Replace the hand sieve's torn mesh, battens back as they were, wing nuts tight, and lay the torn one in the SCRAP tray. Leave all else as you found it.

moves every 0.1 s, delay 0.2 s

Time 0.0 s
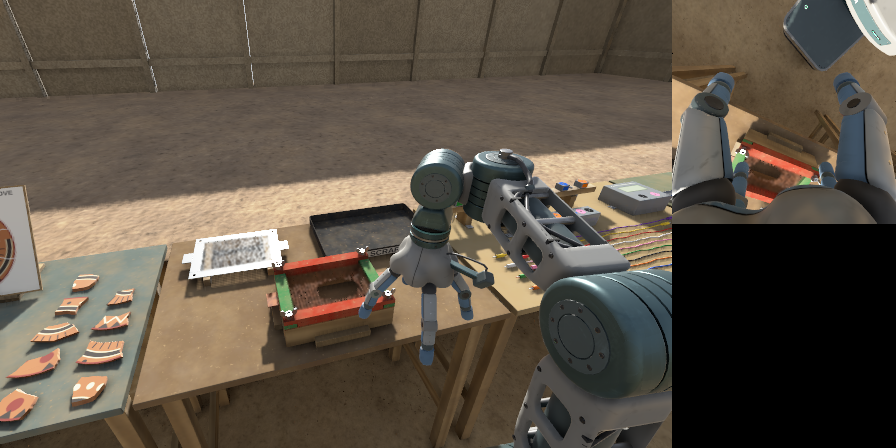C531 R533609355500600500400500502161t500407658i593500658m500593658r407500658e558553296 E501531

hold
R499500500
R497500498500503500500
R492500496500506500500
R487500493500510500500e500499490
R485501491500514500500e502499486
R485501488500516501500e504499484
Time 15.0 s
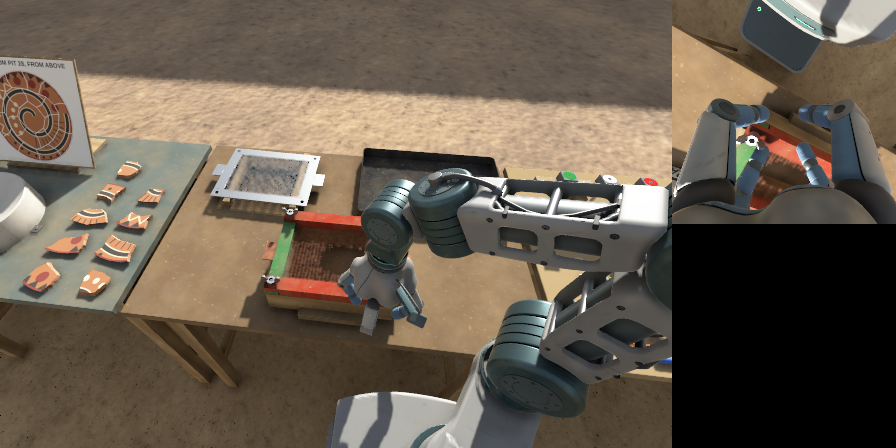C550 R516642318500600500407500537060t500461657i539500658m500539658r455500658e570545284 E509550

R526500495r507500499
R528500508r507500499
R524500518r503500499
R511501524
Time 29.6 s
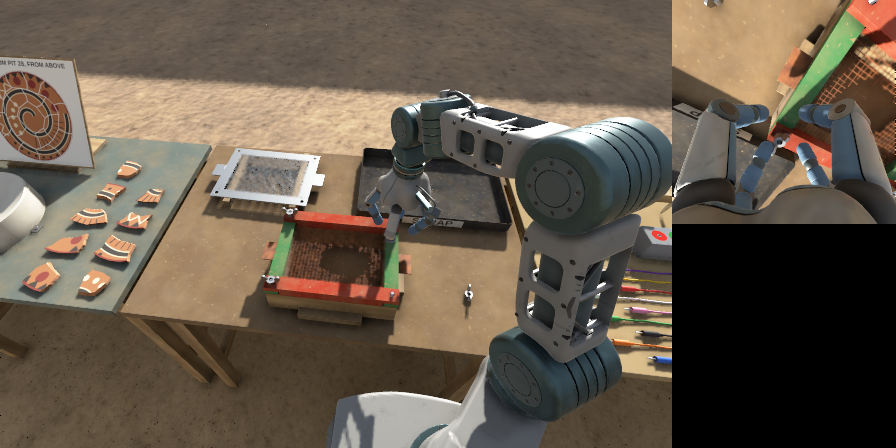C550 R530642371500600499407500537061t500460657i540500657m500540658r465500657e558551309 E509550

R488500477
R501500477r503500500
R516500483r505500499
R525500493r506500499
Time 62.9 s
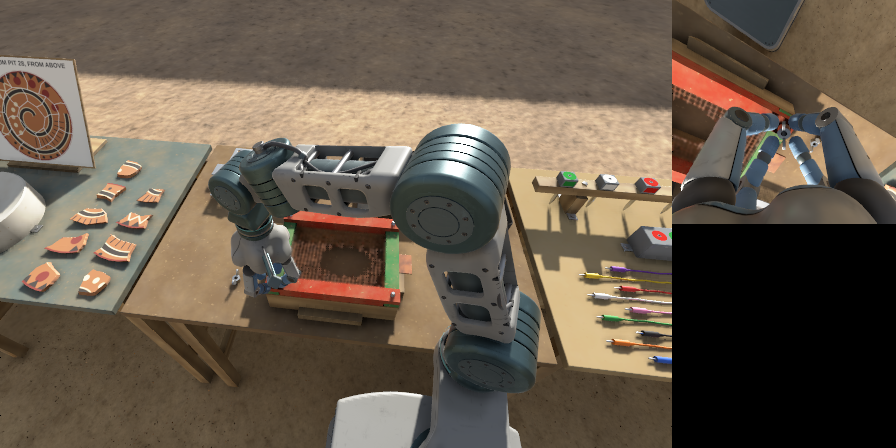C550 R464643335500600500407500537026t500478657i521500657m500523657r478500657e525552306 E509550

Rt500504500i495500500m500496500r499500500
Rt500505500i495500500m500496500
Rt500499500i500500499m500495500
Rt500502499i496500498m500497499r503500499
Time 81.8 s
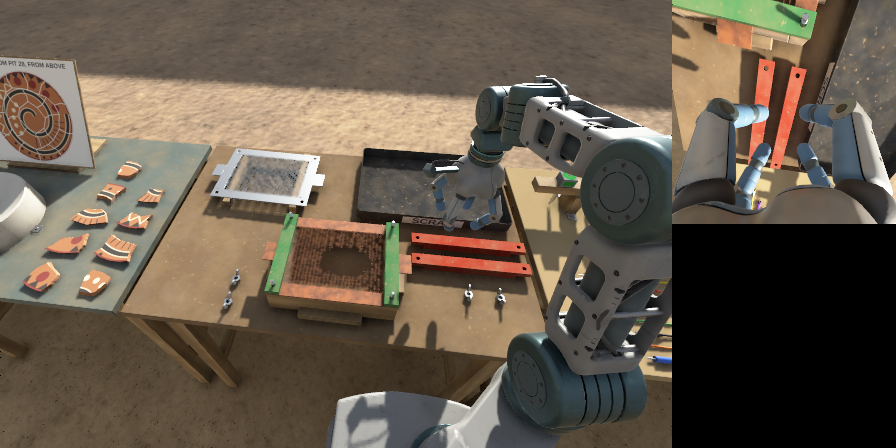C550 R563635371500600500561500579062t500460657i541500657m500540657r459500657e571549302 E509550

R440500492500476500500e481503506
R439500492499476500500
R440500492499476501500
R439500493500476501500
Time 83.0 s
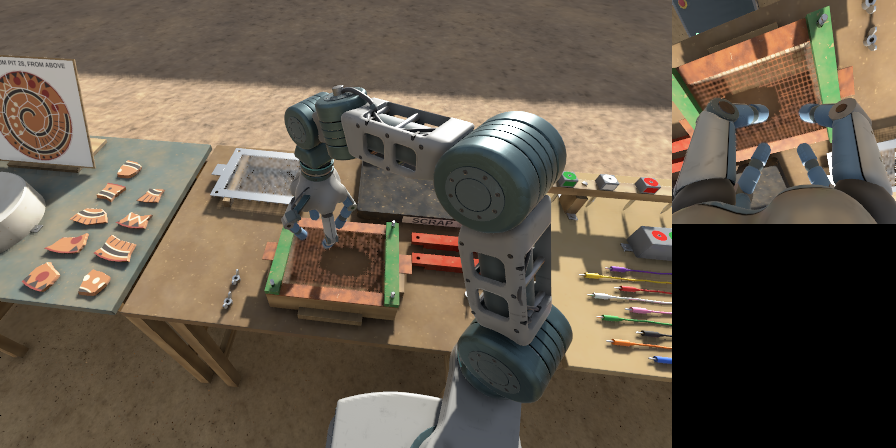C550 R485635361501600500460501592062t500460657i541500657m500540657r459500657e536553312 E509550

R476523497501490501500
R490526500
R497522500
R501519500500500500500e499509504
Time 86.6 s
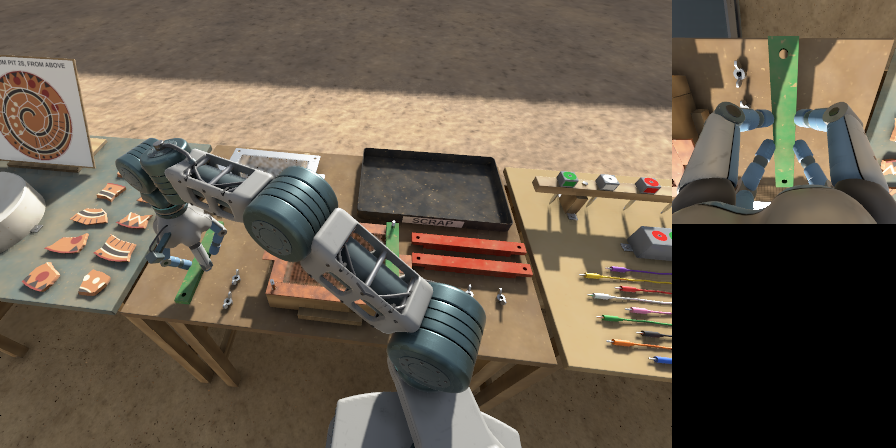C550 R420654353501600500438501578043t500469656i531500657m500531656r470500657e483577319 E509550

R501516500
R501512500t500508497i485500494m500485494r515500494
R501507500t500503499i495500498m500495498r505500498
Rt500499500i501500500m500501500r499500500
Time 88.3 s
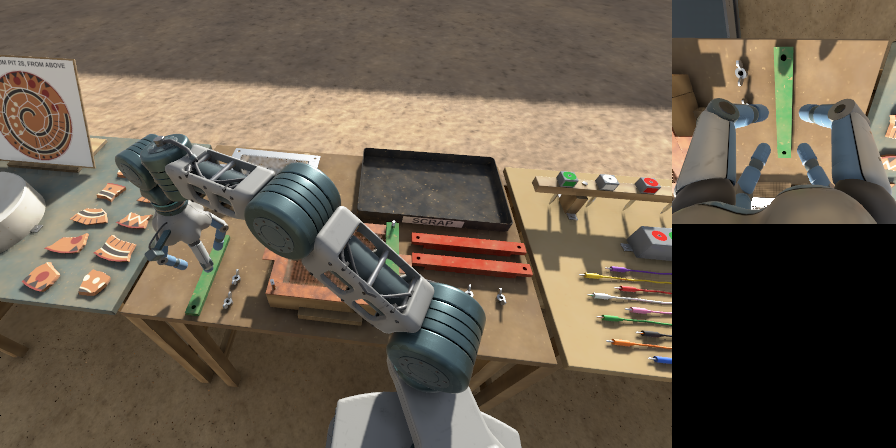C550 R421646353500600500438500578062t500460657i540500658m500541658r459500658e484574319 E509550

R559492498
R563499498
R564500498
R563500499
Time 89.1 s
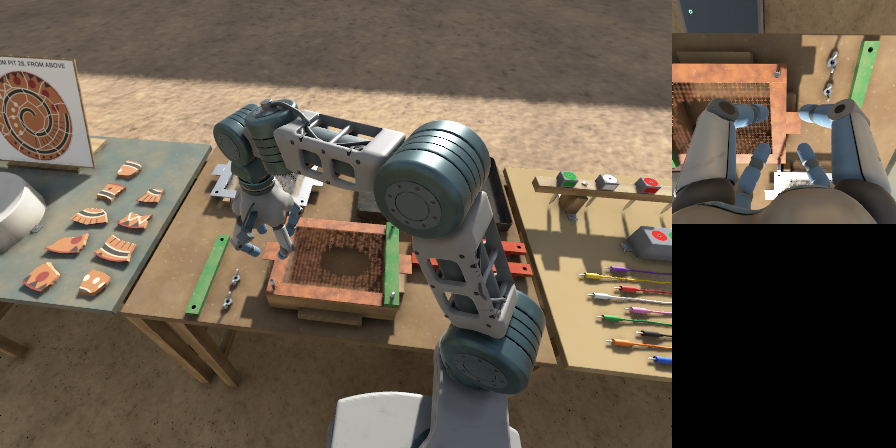C550 R467635353500600501438499578062t500460657i540500658m500541658r459500658e525555312 E509550

R563500498
R563499499
R564499499
R563500499
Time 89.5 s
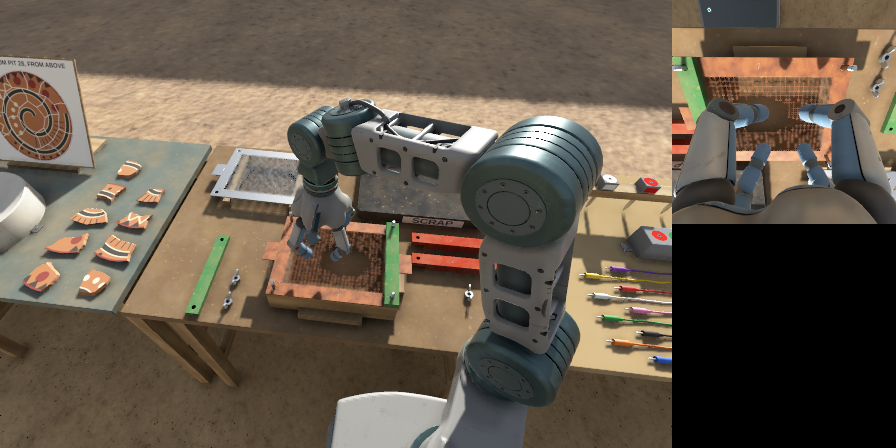C550 R497635352500600500438499578062t500460657i540500658m500541658r459500658e549548303 E509550

R560503499
R547512499
R531522499
R514525500
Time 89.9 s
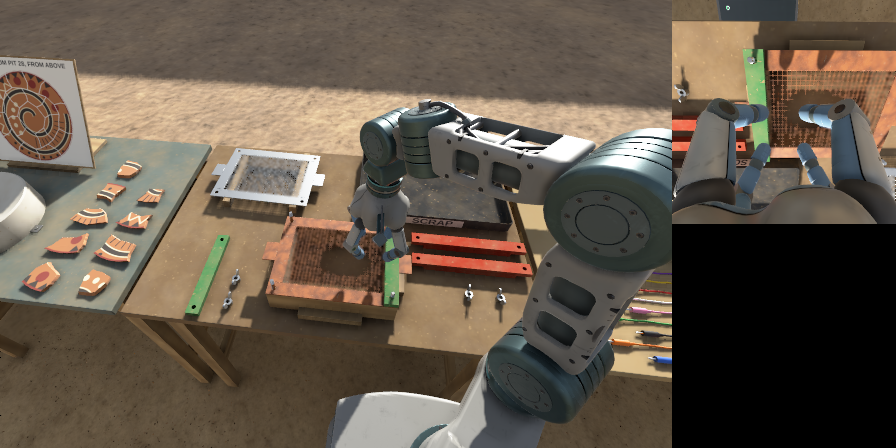C550 R520635352500600500437500578062t500460657i540500658m500541658r459500658e560547296 E509550

R504523500
R500521500
R500517500t500505500i494500500m500494500r506500500
R500510500
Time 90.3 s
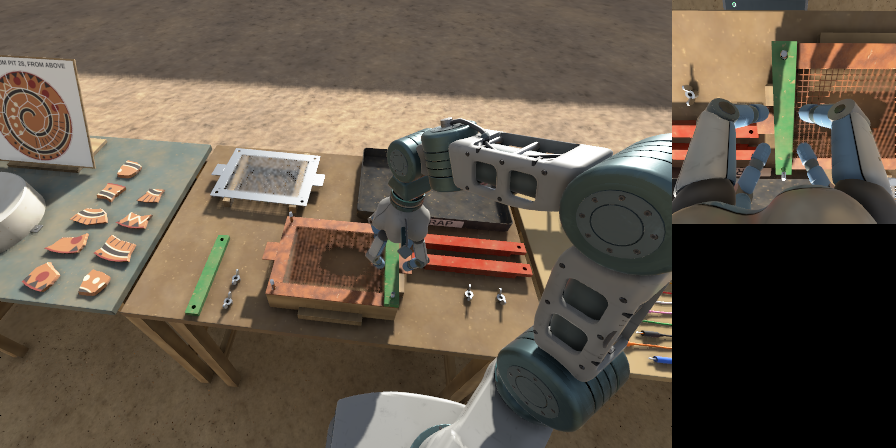C550 R529645351500600500438500578062t500460657i540500658m500541658r459500658e562547297 E509550

R500503500t500505500i494500500m500494500r506500500
Rt500505500i494500500m500494500r506500500
Rt500505500i494500500m500494500r506500500
Rt500505500i494500500m500494500r506500500
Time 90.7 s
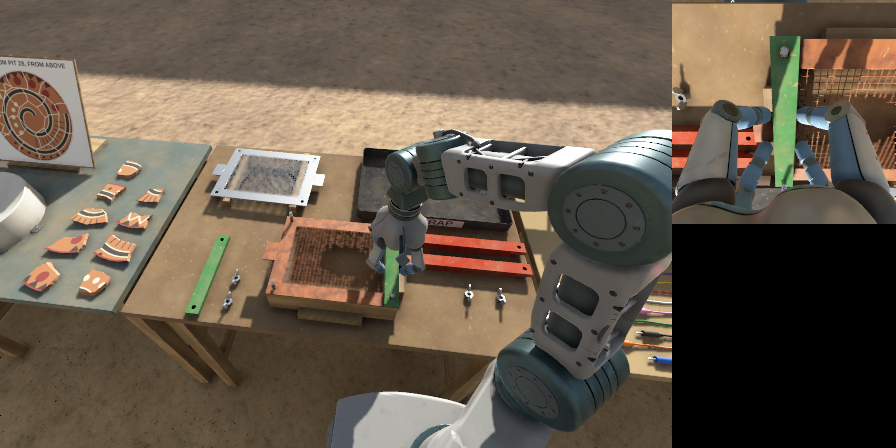C550 R529649352500600500438500578052t500464657i535500658m500535658r464500658e561548299 E509550

Rt500502499i494500498m500495498r505500498
Rt500507497i486500494m500487495r513500495
Rt500512495i479500491m500480491r521500491
Rt500514494i478500490m500479490r522500490
Rt500513495i479500491m500480491r521500491
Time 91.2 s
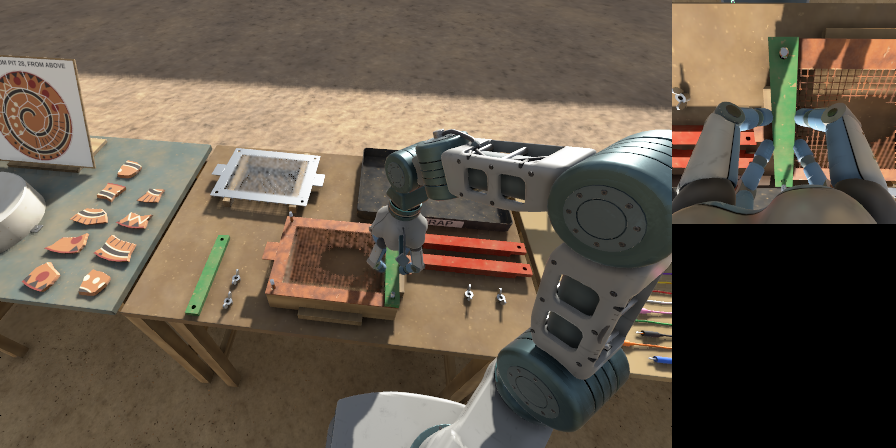C550 R529649352500600500438500578045t500467657i531500658m500531658r468500658e561548298 E509550

hold
R500500500
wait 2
R500493500
R500485500
R500481500
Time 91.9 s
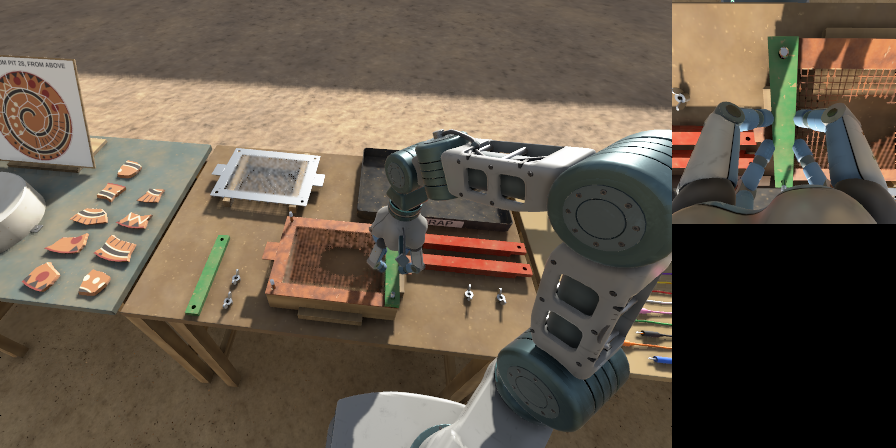C550 R529649351500600500438500578042t500469656i530500657m500530657r469500657e561548298 E509550

R500481500
R501478500500501500500
R504475497500504500500
R519480488500517500500
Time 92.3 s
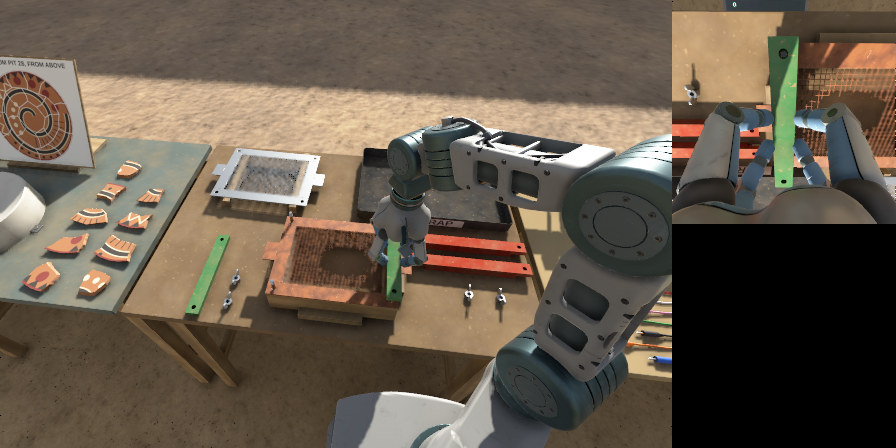C550 R529641351500600500438500578042t500469656i530500657m500530657r469500657e563547296 E509550

R534488479500530500500
R544494473499538500500
R546498472499541500500
R546500472500541500500
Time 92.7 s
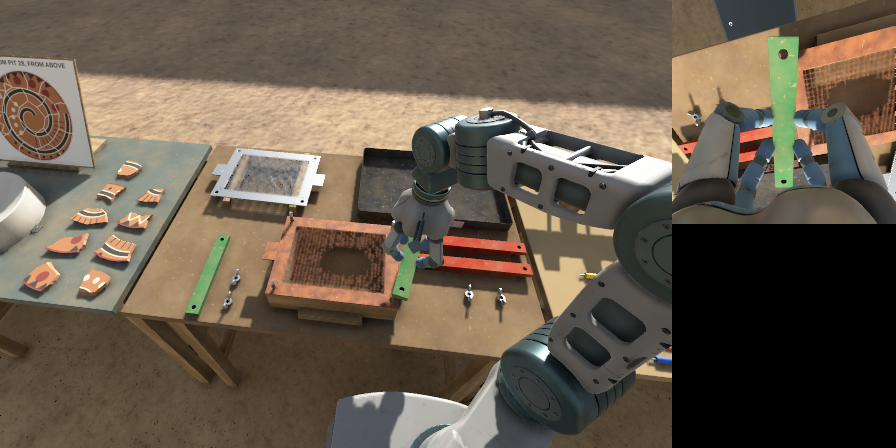C550 R541634344500600500471500596042t500469656i530500657m500530657r469500657e572545283 E509550

R546500472500541500500e521500463
R546500472499541500500
R546501471499541500500
R545506472499541500500
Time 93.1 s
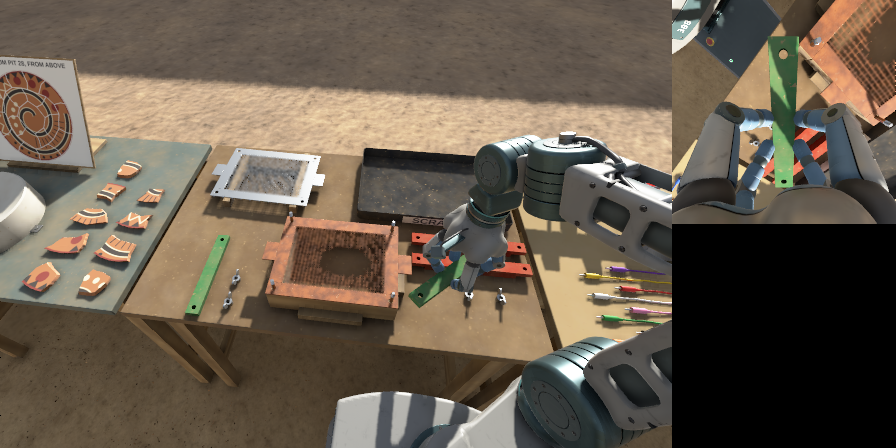C550 R558634334500600500524500597042t500469656i530500657m500530657r469500657e579545270 E509550

R543513474500539500500
R531532482500527500500
R516549491500514499500e503497517
R505552497499505499500e504498530
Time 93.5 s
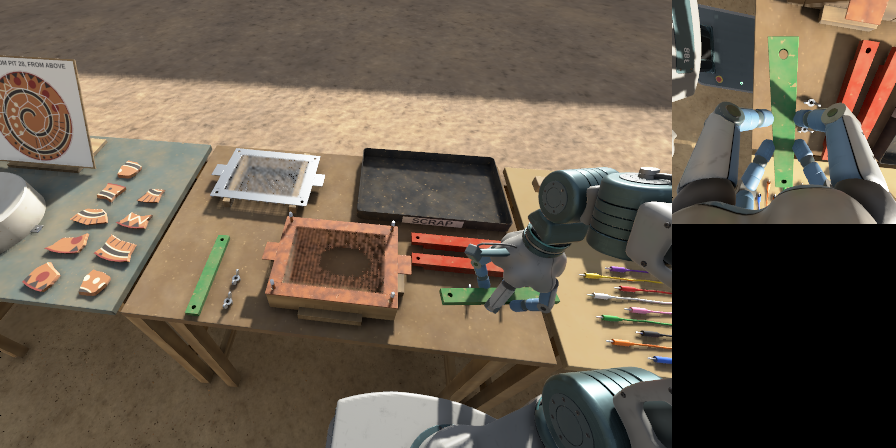C550 R577638323499600501573500568042t500469656i530500657m500530657r469500657e582546256 E509550

R501545498e501503530
R499533500e500505522
R499523501e500504515
R500514500e499503510
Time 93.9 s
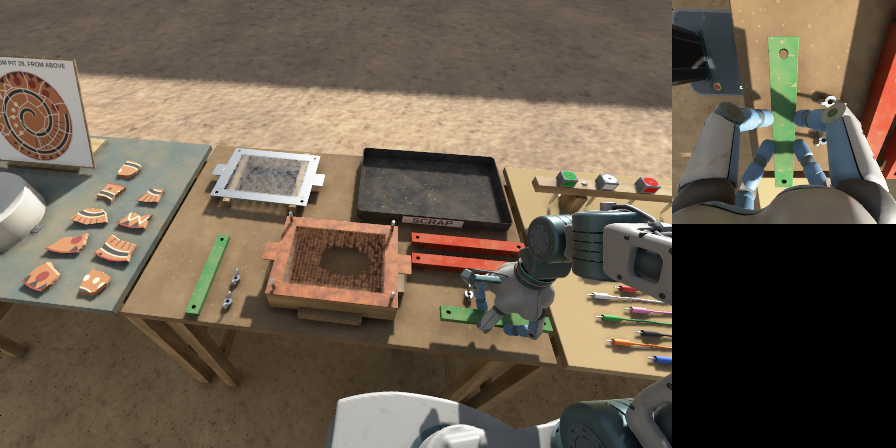C550 R579659321500600499579501562042t500469656i530500657m500530657r469500657e583545266 E509550

R499511500t500509497i484499493m500485494r516499494e500502507
R499506500t500503499i495500498m500495498r505500498e500501505
R500503500t500499500i501500500m500501500r499500500e500500502
Rt500497500i503500500m500503500r497500500e500500500
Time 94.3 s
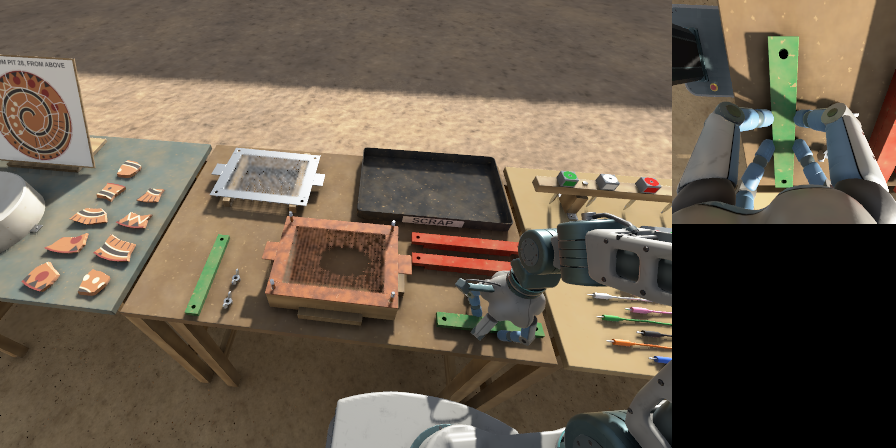C550 R579665321500600500578500562043t500469657i530500657m500530657r469500657e583547271 E509550

Rt500495500i505500500m500505500r495500500
Rt500492500i511500500m500509500r492500500
R500500500t500491500i511500500m500510500r491500500
Rt500496500i510500500m500506500r492500500
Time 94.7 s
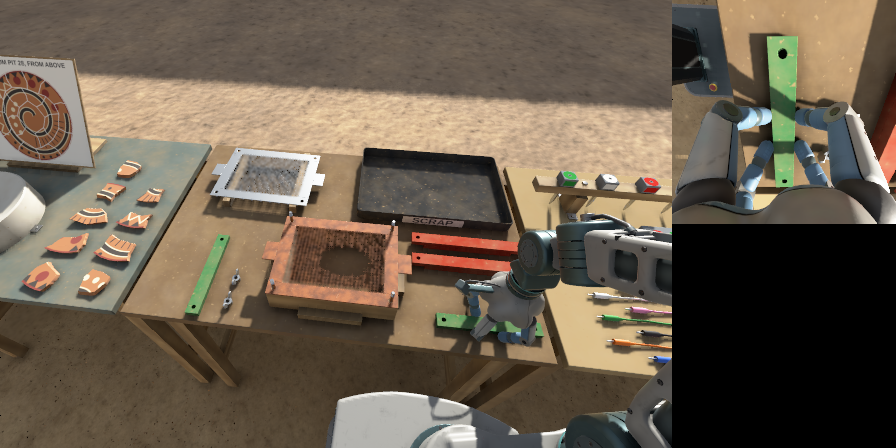C550 R579665321500600500578500562054t500463657i535500657m500536657r464500657e583547272 E509550

R500498500t500500501i506500500m500502500r497500500
R500485500i500500501r501500500
R500469500t500504500i494500500m500495500r506500500
R500456500t500512500i488500500m500489500r511500500
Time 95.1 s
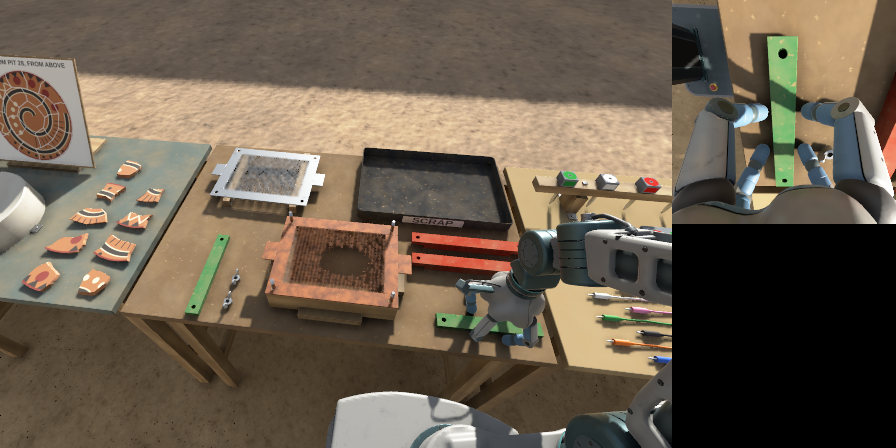C550 R579664321500600500578500562064t500459657i544500657m500541657r457500657e583547271 E509550

R500450500t500511500i487500500m500489500r511500500
R500453500t500504499i494500499m500495499r505500499
R500462500t500502500i496500500m500497500r503500500
R500478500t500505499i494500498m500494499r506500499
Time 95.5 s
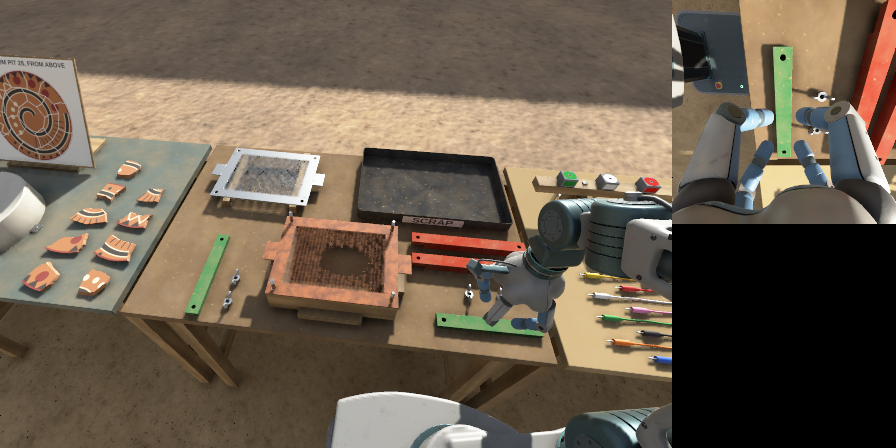C550 R579645321500600500578500562044t500469658i533500658m500532657r467500657e583545259 E509550

Rt500511497i486500495m500487495r513500495
Rt500501500i497500500m500498500r502500500
Rt500497501i503500501m500503501r498500501
Ri506500503m500506503r494500503
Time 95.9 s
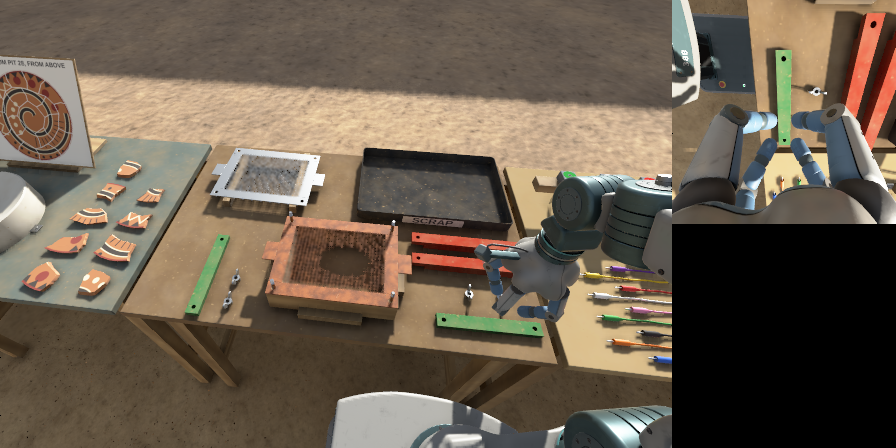C550 R579637321500600500578500562029t500476656i524500655m500524655r475500655e584545254 E509550

B494500500
B483500500
Rt500499500 B471500500
B460500500
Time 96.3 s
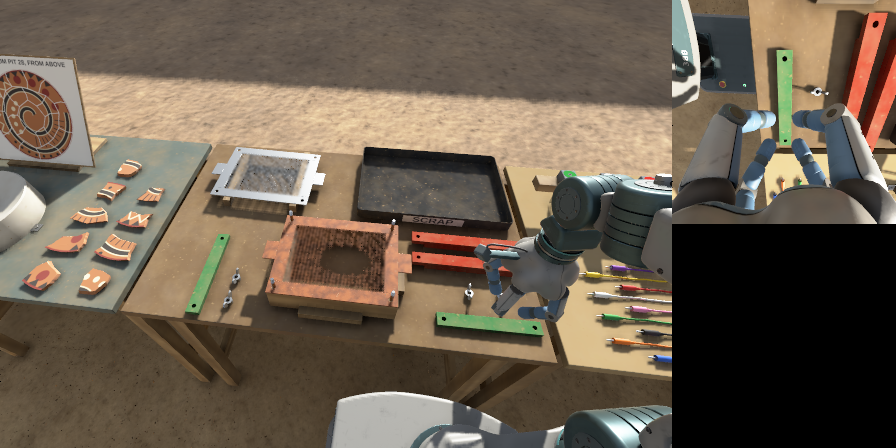C550 R579638320500600499578500562039t500471657i529500657m500529657r471500657e584545254 E509550

B451500500
R500499499 B444500500
B439500500
B437500500
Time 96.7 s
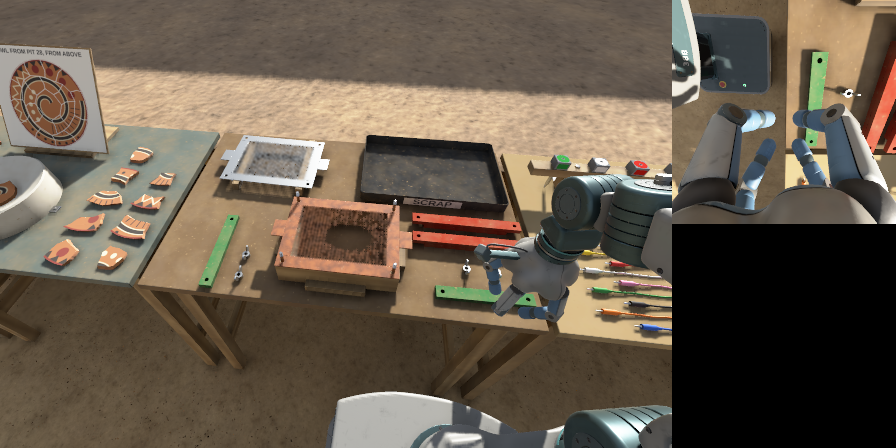C550 R579638321500600500578500562040t500470657i529500658m500529657r471500657e584545257 E509550

B437500500
B439500500
B444500500
B451500500
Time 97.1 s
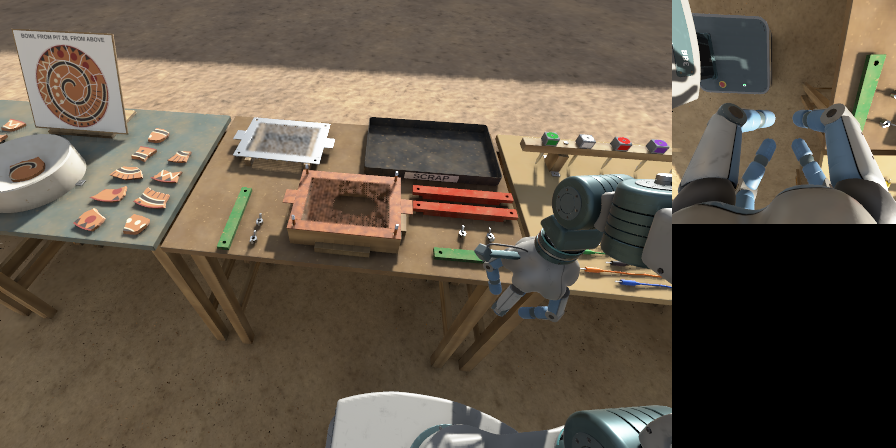C550 R579637321500600500578500562040t500470657i529500658m500529657r471500657e584545258 E509550

B460500500
B470500500
B482500500
hold
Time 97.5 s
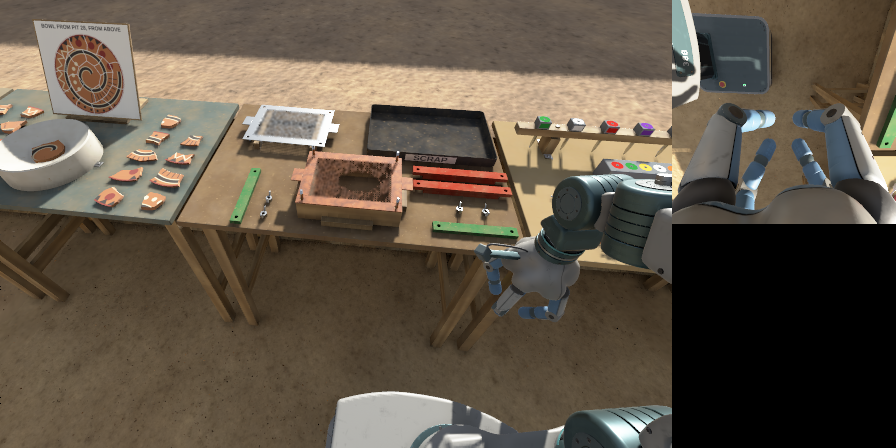C550 R579637321500600500578500562040t500470657i529500658m500529657r471500657e584545256 E509550

hold
hold
hold
hold
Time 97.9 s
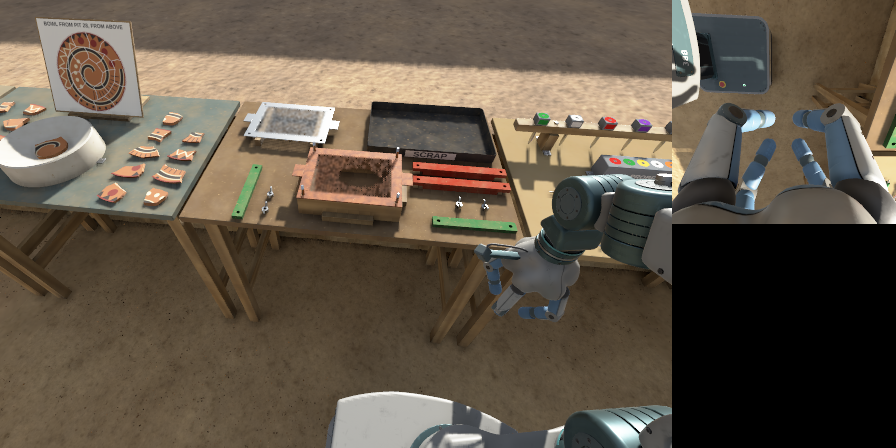C550 R579638321500600500578500562040t500470657i529500658m500529657r471500657e584545254 E509550

hold
R496501518501507505500t500507500i495500500m500495500r507500500
R492503537502514511500t500510500r510500500
R489506552504519516500t500505500i495500500m500495500r505500500
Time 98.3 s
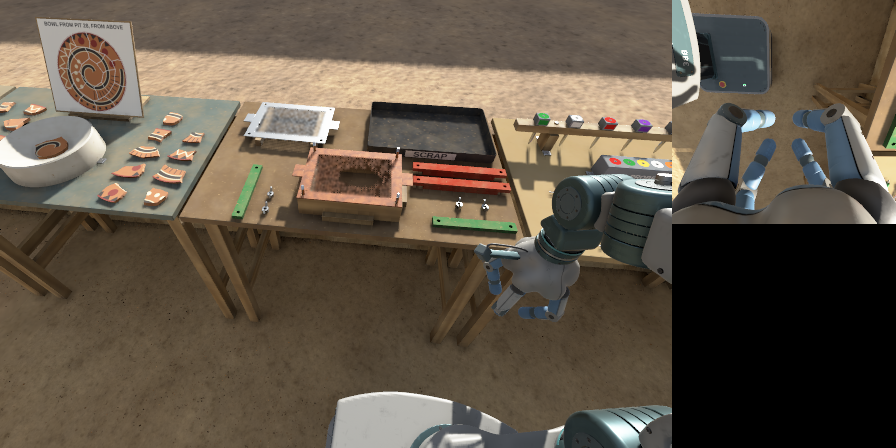C550 R579637321499600500579501561040t500471657i529500658m500529657r471500657e584545254 E509550

R487506557506521518500t500505500i495500500m500495500r505500500
R486506560509521520500i495500500m500495500r503500500
R485507562511521522500t500502500i497500499m500497499r504500499
R485508560513520522500t500507497i490500495m500490495r511500495
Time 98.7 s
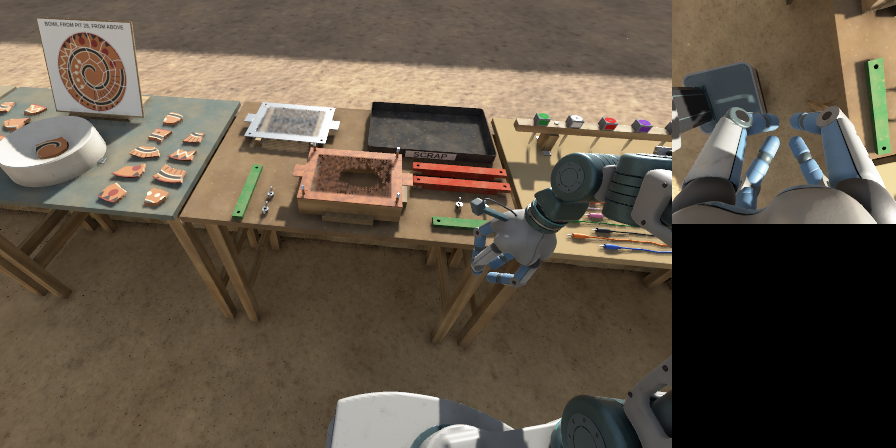C550 R573640343478597509591517538025t500479657i523500658m500523657r478500658e585546271 E509550

R486508557515518521500t500501500i498500500m500499500r501500500
R487508554517516520500t500499501i500500501r498500501
R488508552518514519500e514519527
R488509550519513519500
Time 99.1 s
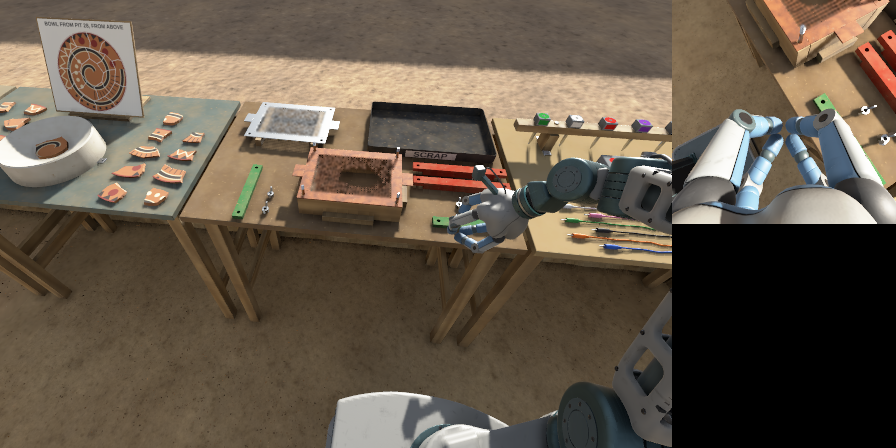C550 R567643369456583535590540518015t500483656i517500656m500517656r484500656e590550286 E509550

R487510549520513519500
R487510550521512518500
R487510548522511516500
R489509541520509514500
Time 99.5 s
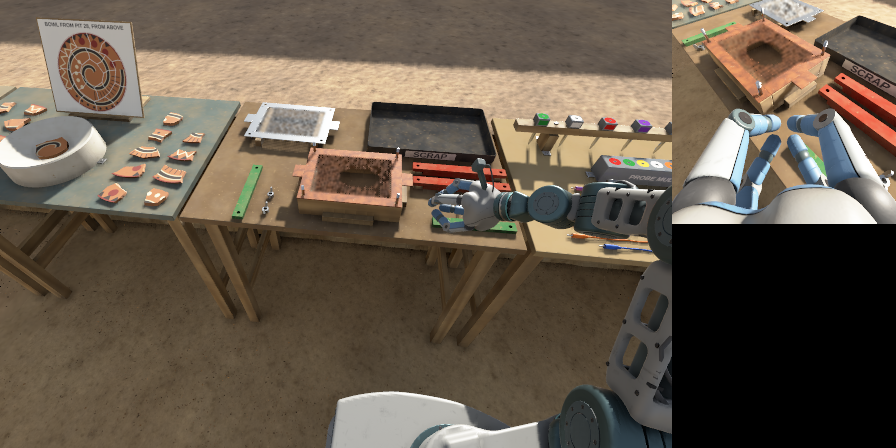C550 R561646391446557562579559515020t500481658i519500657m500519657r481500657e595560300 E509550

R492508532517507512500
R496505518511505507500
R499502507
hold
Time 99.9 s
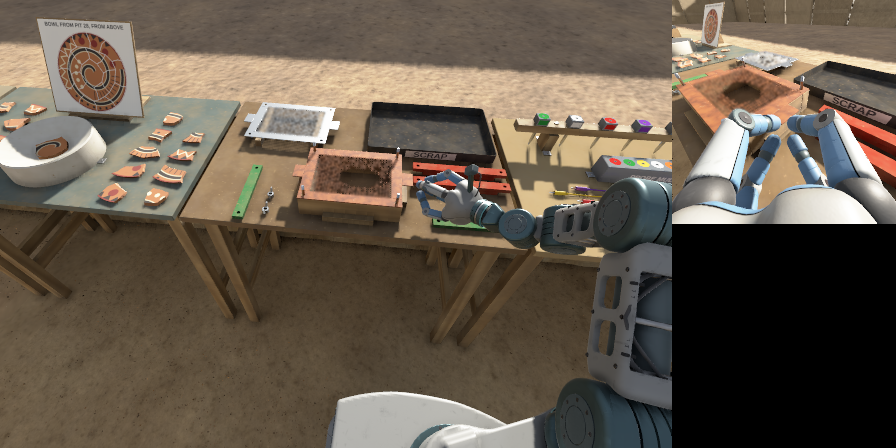C550 R556649407446528579569568523020t500481658i519500657m500520657r481500657e597575316 E509550

hold
hold
hold
R492506510
R485511520
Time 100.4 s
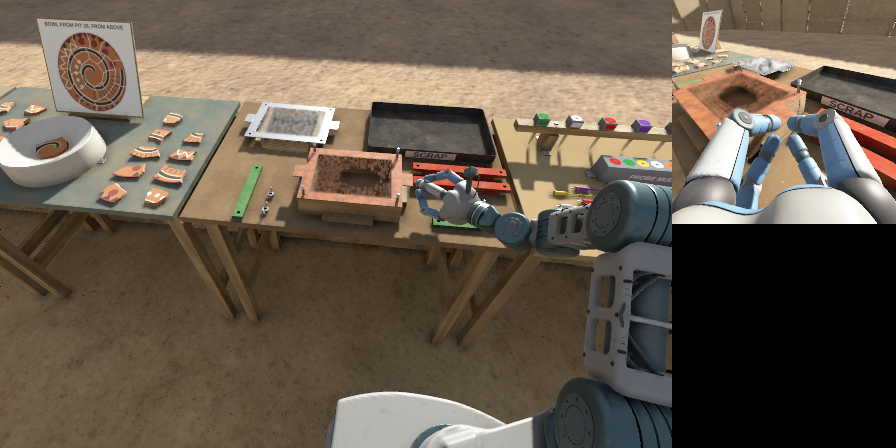C550 R556649408447526580569568524020t500481658i519500657m500520657r481500657e597578318 E509550

R483512523
R487508518
R490505515
R491504513
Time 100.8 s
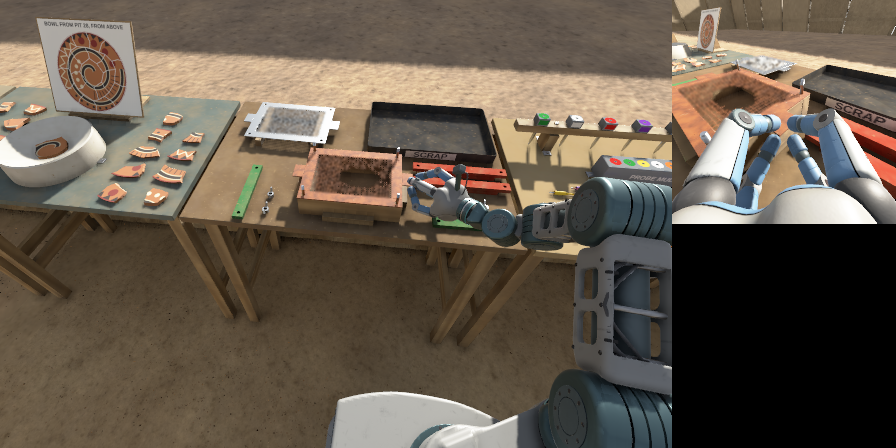C550 R552652415446526580569568524020t500481658i519500657m500520657r480500657e594581323 E509550

R495502508
R497500503
hold
Rt500506499i495500500m500496500r503500501
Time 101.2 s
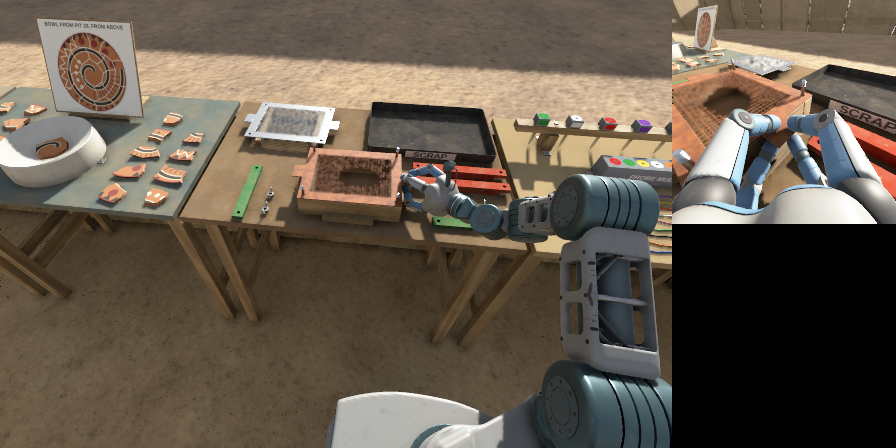C550 R548654420447526580569568524020t500481658i519500657m500520657r482500656e591584328 E509550

Rt500506500
Ri495500500m500496500r503500501
Rt500499500i501500500m500495500r504500501
Rr504500500
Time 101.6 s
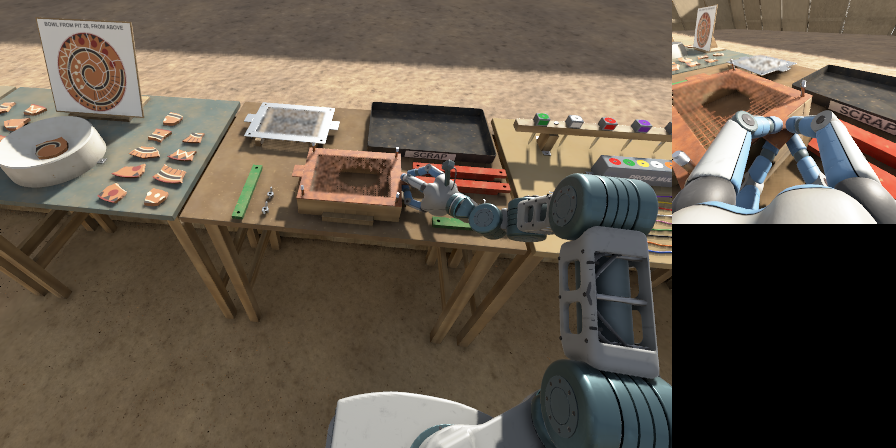C550 R548654420447526581569568524012t500485658i516500658m500516657r485500657e591583328 E509550

Ri501500499m500495500r499500500
Rm500495500
Rm500497500
Rt500511494i484500492m500485491r517500491
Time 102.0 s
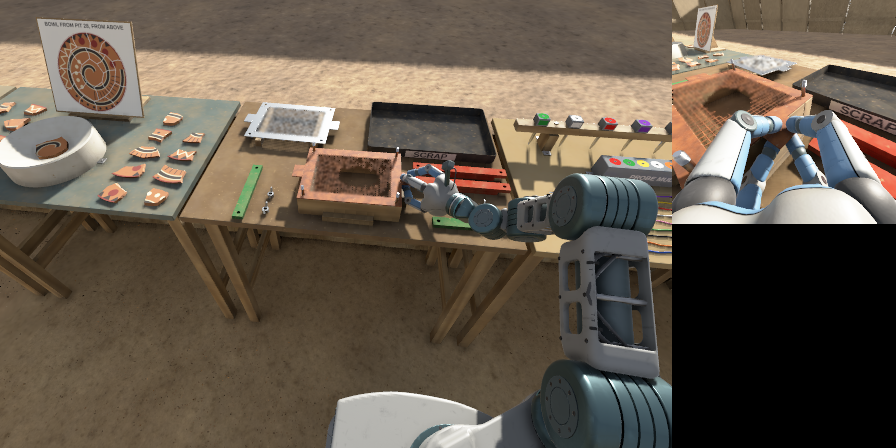C550 R548654420447526580569568524010t500483658i517500657m500512658r487500657e591584328 E509550

Rt500522487i469500480m500470478r532500479
Rt500528481i460500469m500460465r541500467
Rt500525483i463500471
hold
Rt500524484i464500472r538500468
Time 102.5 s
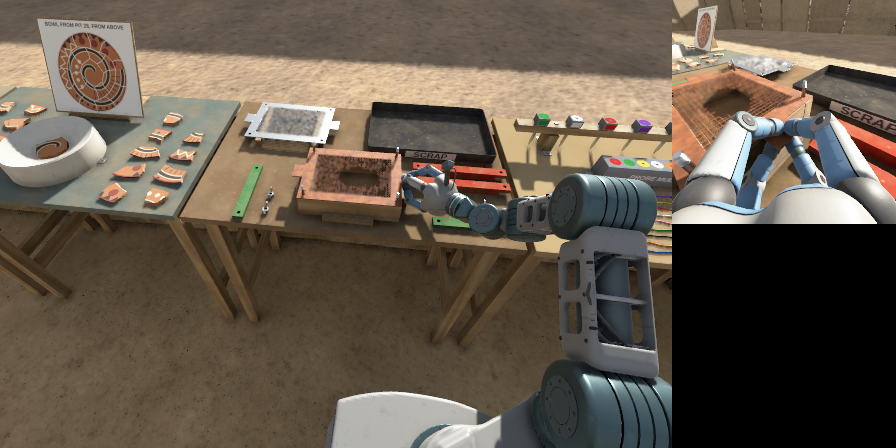C550 R548654420447526581569568524004t500488655i512500655m500510657r490500656e591584328 E509550

hold
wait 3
R501501500
hold
Rt500523484i465500472m499461465
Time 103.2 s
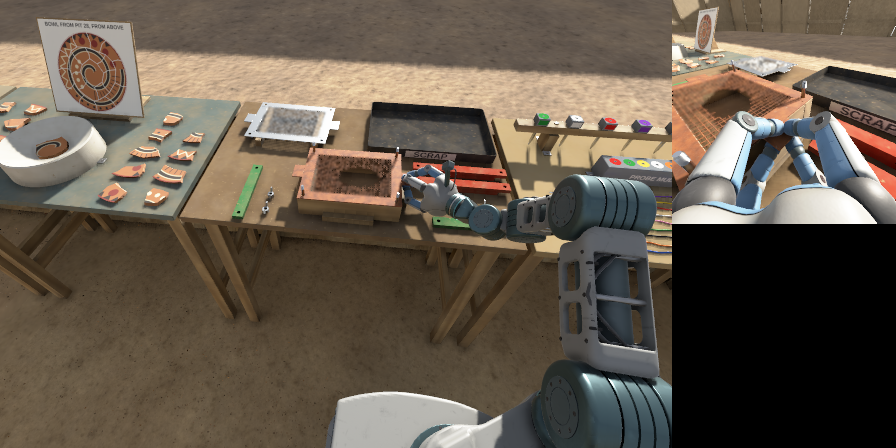C550 R548654420446525581569569524003t500488655i512500655m500510657r490500656e591584328 E509550

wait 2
R501498499505500503500
R501495499510500507500t500523485m499461465
R501492500512500509500m499461465r539501467
R500491500511500509500m499461465r538501469
